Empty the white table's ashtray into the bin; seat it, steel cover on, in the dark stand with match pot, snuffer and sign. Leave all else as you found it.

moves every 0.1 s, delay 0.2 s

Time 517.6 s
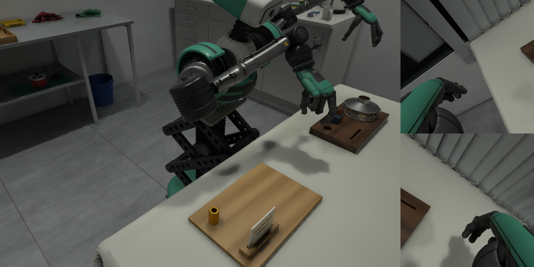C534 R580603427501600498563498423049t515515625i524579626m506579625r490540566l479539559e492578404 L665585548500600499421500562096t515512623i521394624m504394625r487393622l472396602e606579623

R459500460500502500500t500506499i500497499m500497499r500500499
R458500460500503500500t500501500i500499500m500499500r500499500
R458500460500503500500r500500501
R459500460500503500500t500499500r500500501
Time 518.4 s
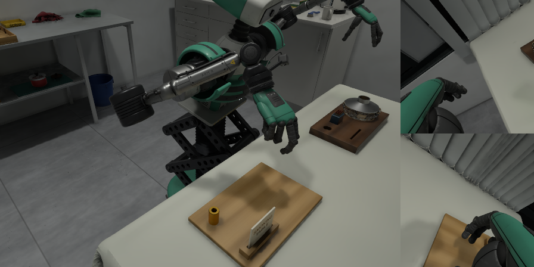C534 R545604394501600499557499418045t515517624i524577626m506577625r490540566l479539559e452591419 L665585548500600499421500562096t515512623i521394624m504394625r487393622l472396602e606579623

R459501460500503500500
R459501461500503501500
R459501461500503501500t500501500i500499500m500499500
R461503463500503500500e493507508
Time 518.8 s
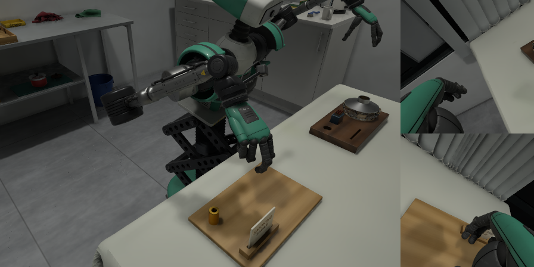C534 R528604377501600500554500416044t515517624i524576626m506576625r490540566l479539559e444595427 L665585548500600499421500562096t515512623i521394624m504394625r487393622l472396602e606579623

R465507467500503500500
R472512473499502500500
R483520484
R493522494
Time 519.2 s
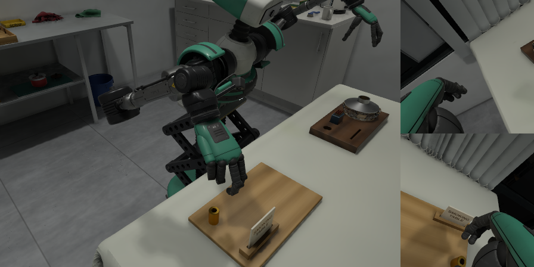C534 R512605362501600501550500414043t515518624i524576626m506575625r490540566l479539559e441597431 L665585548500600499421500562096t515512623i521394624m504394625r487393622l472396602e606579623

R499514499
hold
hold
hold
